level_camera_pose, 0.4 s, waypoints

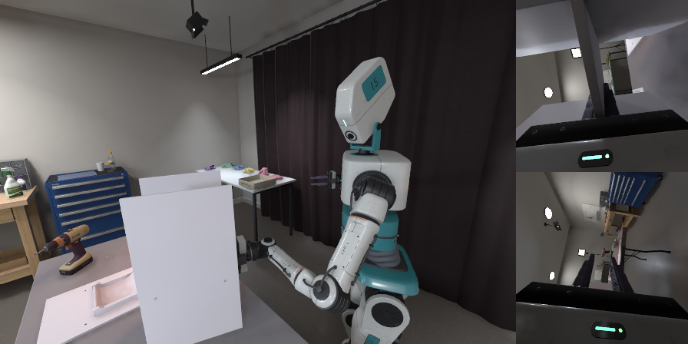R 396 430 1549, -99 1 -12, 1 100 0, 36. L -220 477 676, -95 1 -32, 1 100 -1, 9. Base. Camera 703, -1 22 98, 100 3 0
R599608637401501488501600500036 L445619419405501468501600499009 B500500500

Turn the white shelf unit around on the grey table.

R600607637401499488499600500036 L439616426414496450497600498000
